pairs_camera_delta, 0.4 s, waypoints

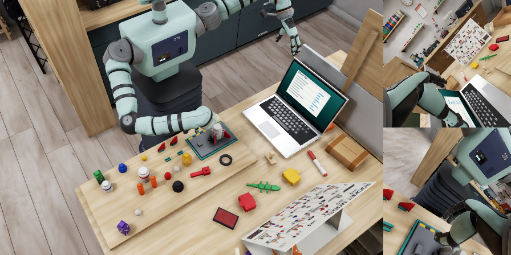R 14 -1 1398, 3 60 80, -28 -76 58, 32, tips 13 17 104, 18 62 106, 3 62 105. L 382 -329 1301, 2 60 80, -56 -66 50, 81, tips 13 10 103, 18 -89 104, 3 -90 105. Base. Camera 1254, -2 -60 -80

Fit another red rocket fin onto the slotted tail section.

R: position x=-105 y=+37 z=+31 rotation rx=-3.3 ry=-9.5 rz=-13.8 grip=+1 thumb thumb_x=+0 thumb_y=-1 thumb_z=+0 middle middle_x=+0 middle_y=+0 middle_z=+0 | L: position x=+1 y=+0 z=+0 rotation rx=+0.1 ry=+0.1 rz=-0.1 | base forward=+0 left=+0 turn_left=+0.0
